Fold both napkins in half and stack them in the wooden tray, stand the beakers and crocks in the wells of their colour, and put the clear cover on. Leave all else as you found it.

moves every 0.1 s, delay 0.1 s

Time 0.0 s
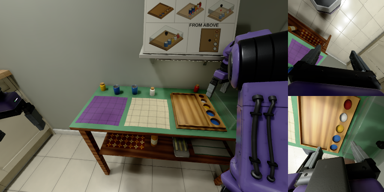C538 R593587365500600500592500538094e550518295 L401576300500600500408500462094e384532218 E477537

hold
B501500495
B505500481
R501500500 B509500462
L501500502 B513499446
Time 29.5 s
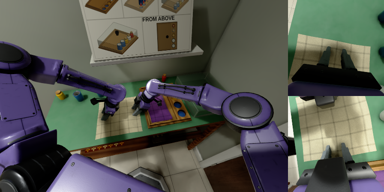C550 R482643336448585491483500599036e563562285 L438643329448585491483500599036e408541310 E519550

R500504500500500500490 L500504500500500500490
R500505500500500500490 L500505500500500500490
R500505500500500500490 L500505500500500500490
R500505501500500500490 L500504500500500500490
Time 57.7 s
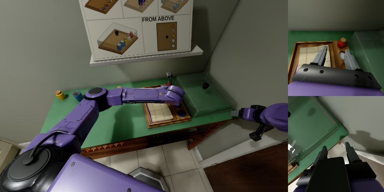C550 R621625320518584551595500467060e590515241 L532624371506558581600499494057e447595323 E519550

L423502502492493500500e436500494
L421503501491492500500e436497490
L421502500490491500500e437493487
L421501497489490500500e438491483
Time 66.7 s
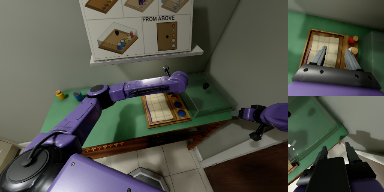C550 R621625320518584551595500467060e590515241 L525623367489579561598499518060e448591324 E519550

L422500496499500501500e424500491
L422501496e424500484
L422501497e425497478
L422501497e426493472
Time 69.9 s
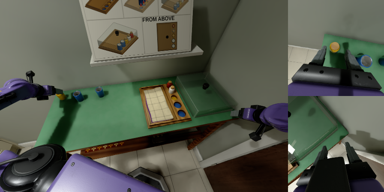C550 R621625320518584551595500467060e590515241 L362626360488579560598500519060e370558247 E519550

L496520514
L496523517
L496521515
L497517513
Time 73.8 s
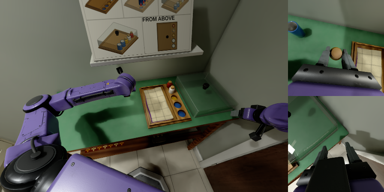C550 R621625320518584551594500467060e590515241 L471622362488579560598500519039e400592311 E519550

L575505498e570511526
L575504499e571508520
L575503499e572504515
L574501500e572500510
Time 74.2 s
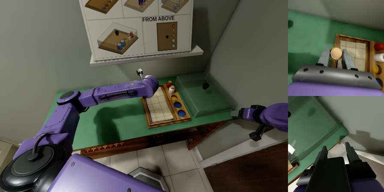C550 R621625320518584551594500467060e590515241 L498624362488579560598500519039e422597320 E519550

L574500501e572498504
L574499502e572495499
L574499502e571492494
L570501502e567489490
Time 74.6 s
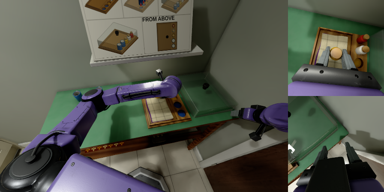C550 R621625320518584551594500467060e590515241 L521625362488579560598501519039e446597322 E519550

L564503502e562489486
L551507502e549492485
L537509502
L521508502
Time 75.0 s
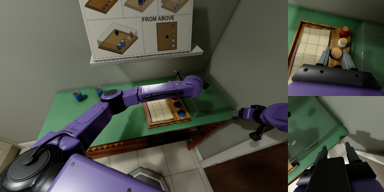C550 R621625320518584551594500467060e590515241 L542626363487579560598501520039e467593318 E519550

L510505502
hold
hold
hold
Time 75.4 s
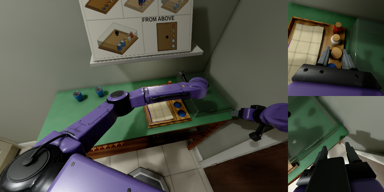C550 R621625320518584551595500467060e590515241 L548628363488579560598500519039e472593316 E519550

hold
L499500500
L497501500
L496502500
L495502499
L496503499
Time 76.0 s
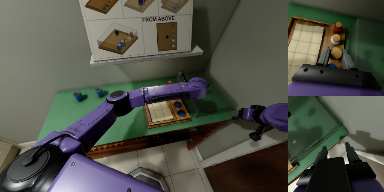C550 R621625320518584551595500467060e590515241 L548628363488579560598500519039e471593317 E519550

L497504500
L499505500
L500506500
L500506500
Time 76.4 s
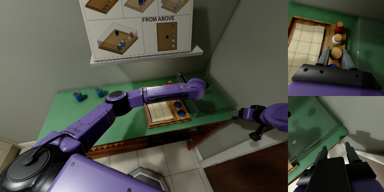C550 R621625320518584551595500467060e590515241 L547629363489579560598500519039e470593317 E519550

L500506500
L499506500
L499506500
L500506499
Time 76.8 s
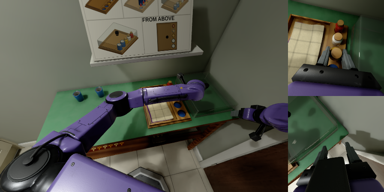C550 R621625320518584551595500467060e590515241 L547632363488579560598500519039e470594317 E519550

L500506499
L500505499
Le500504499
L500502500
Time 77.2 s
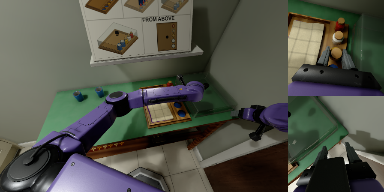C550 R621625320518584551595500467060e590515241 L547634363488579560598500519039e470595317 E519550

hold
hold
hold
L500502500500500500514
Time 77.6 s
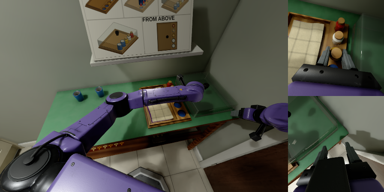C550 R621625320518584551595500467060e590515242 L547633363489579561598500519039e470595317 E519550

L500499499
L501491492
L502480485
L501474480e502498500
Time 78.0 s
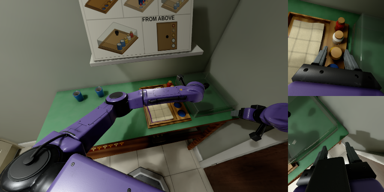C550 R621625320518584551595500467060e590515241 L547632362488579561598500519053e470595316 E519550

L497473480
L481478485
L462482492500500500513e465505512
L443487498
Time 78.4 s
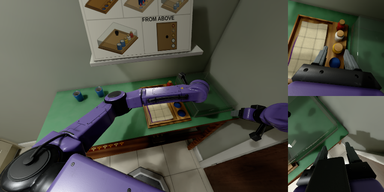C550 R621625320518584551595500467060e590515241 L546625357489579561598499519053e469594318 E519550

L431491502e434496518
L425495504e427492515
L422497505e424494508
L422499506e424498500
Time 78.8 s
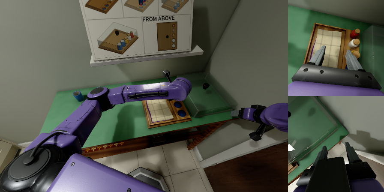C550 R621625320518584551595500467060e590515241 L524621357490578561598499518066e450594323 E519550

L422500507e425500493
L422502508499499501500e426500487
L422503508e426499480
L422504509e427496474
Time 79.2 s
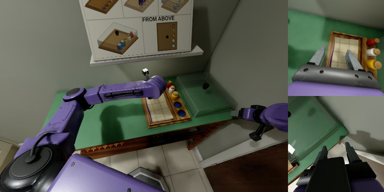C550 R621625320518584551595500467060e590515241 L502621359490578561598499518066e426594322 E519550

L422504509499499501500e427492468
L422504509e430487463
L422502508e434481458
L422501507e436474452
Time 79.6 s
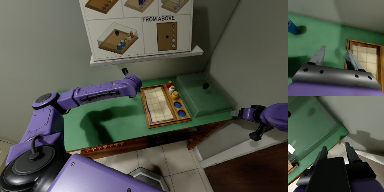C550 R621625320518584551595500467060e590515241 L475623362489579560598499519066e403592313 E519550

L423500506e442469448
L423499505
L424498505
L427499506
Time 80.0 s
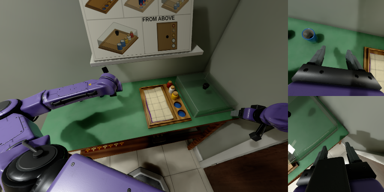C550 R621625320518584551595500467060e590515241 L450623364488579560598500519066e383583297 E519550

L433501507
L447505509
L461508510
L477508508
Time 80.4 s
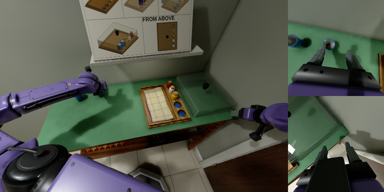C550 R621625320518584551595500467060e590515241 L430623366488579560598500519066e373571281 E519550

hold
hold
hold
hold
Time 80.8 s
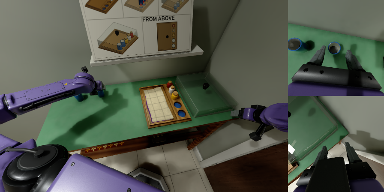C550 R621625320518584551595500467060e590515241 L426625368488579560598500519066e372569277 E519550

L498509506
L495517511
L494522515
L494521515
L497515511
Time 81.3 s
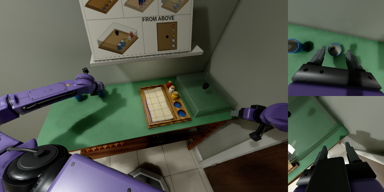C550 R621625320518584551595500467060e590515241 L424629371488579560598500519066e372571279 E519550

L498509506501501500473
L500504503
L500502502
L500502501500500500500
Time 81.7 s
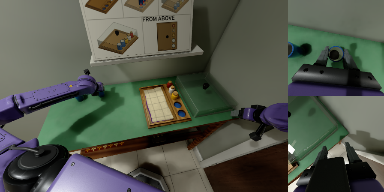C550 R621625320518584551595500467060e590515241 L424633373488579561598500519044e373572281 E519550

hold
L500502501500500500492
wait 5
L506492499
L515483498
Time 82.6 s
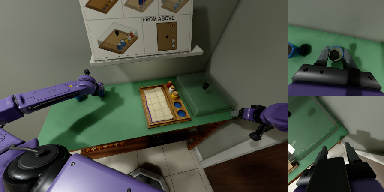C550 R621625320518584551595500467060e590515242 L424633374489579561598500519045e373572281 E519550

L532477494
L548477490
L561483487
L567490486e526531541
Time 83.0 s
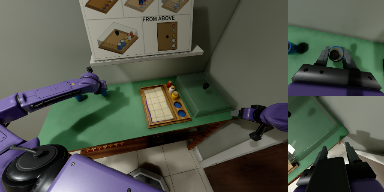C550 R621625320518584551595500467060e590515241 L432628372489579561598500519045e375574284 E519550

L570495485
L570497484
L570497483
L570496482500500500500e550528543
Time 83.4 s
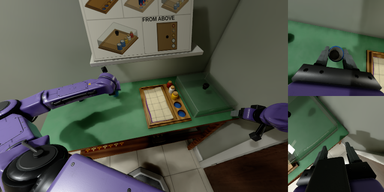C550 R621625320518584551595500467060e590515241 L450625368488579561598500519045e384584298 E519550

L570496481e555525541
L570496481e559521538
L570497480e561516534
L569496480e565508531
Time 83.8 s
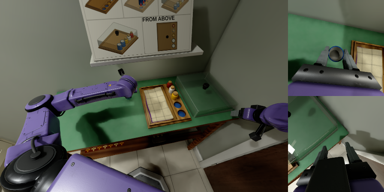C550 R621625320518584551595500467060e590515241 L475624361488579560598500519045e400593311 E519550

L569496479e566505526
L569496480
L570496481e567487520
L570496483e568481516
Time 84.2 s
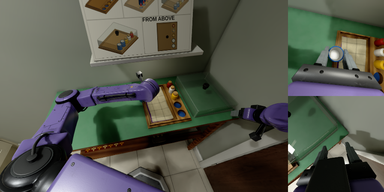C550 R621625320518584551594500467060e590515241 L495623356488579560598500519045e421595320 E519550

L571496486e568473512
L571497489e568478505
L571497492e570486497
L570498495e569494490
